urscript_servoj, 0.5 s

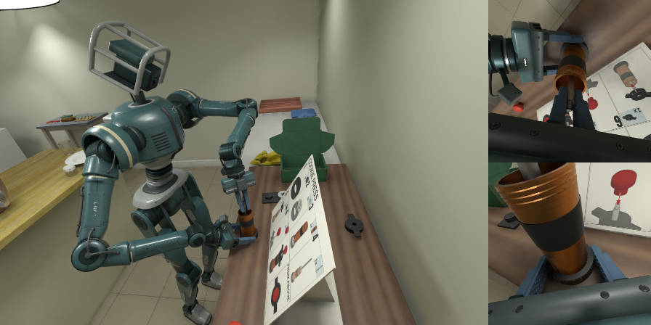R joints 18 47 -56 105 -144 13 6, 456 -98 16, 60 66 -44, 74 -67 0, 67. L joints 88 8 -99 92 -106 66 -135, 459 -95 145, 24 -25 -94, 69 72 -2, 11. Torso joints 486. Base. Camera 771 -647 698, -40 77 -50, 91 39 -13
servoj([0.3182, 0.8204, -0.9847, 1.8253, -2.5089, 0.2296, 0.1014]) # right
rq_move(99) # right
servoj([1.5329, 0.1328, -1.7194, 1.5974, -1.8516, 1.1454, -2.3608]) # left
rq_move(229) # left
set_torso([0.486])
set_base([0.000, 0.000, 0.0000])

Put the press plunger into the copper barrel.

servoj([0.3163, 0.8182, -0.9820, 1.8236, -2.5114, 0.2289, 0.1015]) # right
rq_move(123) # right
servoj([1.5327, 0.1270, -1.7180, 1.5861, -1.8354, 1.1528, -2.3712]) # left
rq_move(195) # left
set_base([0.000, 0.000, -0.0001])
